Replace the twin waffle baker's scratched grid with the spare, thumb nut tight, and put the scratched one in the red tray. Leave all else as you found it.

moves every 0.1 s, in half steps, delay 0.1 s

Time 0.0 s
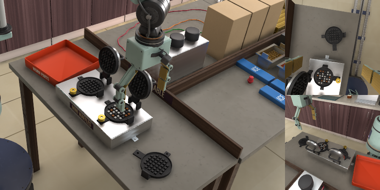C539 R520715509500600500425500433176e443544531

hold
R500500496
R502500489 B498500502
R501500480500502500500 B495500505
R502500471500504500500 B493500508
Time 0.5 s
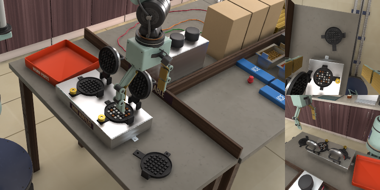C539 R520715508500600500426500433176e442544531

R503500463500504500500 B492500510
R504502454500506500500 B490500512
R503500447500506500500 B488501514
R502498439497506499500 B486501515
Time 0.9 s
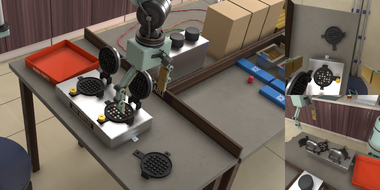C539 R520715508500600501425500434176e442546532

R503500435497506499500 B486500516
R501500431499506498500 B485501517
R505500430500508500500 B485502518
R503502428498508501500 B484501518
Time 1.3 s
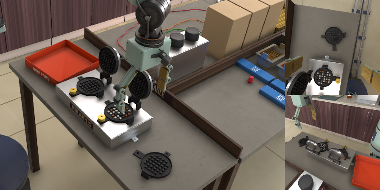C539 R520715508500600501425501434176e440548534

R502500426497508499500 B484501518
R501500429497506499500 B485502517
R503500435497506499500 B486502517
R502502437498506501500 B487502516
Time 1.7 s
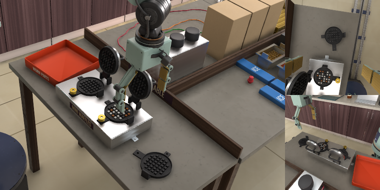C539 R520715508500600501425500433176e438551536

R500500444497506499500 B488502514
R502500450497506499500 B489502512
R501498457 B491502510
R502500467500502500500 B493501508
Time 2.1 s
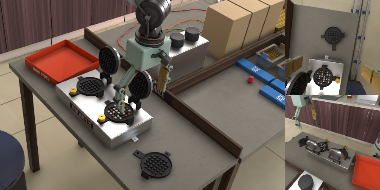C539 R520715508500600500425500434176e436553538

R500502478500502500500 B495501506
R499500485 B497501504
hold
hold
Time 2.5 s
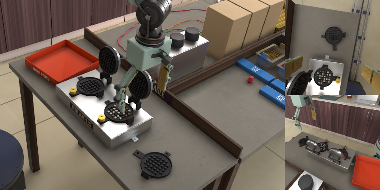C539 R520715508500600500426500433176e436554539

R501502502
hold
hold
R486512508500526500460
R470524516500554500460
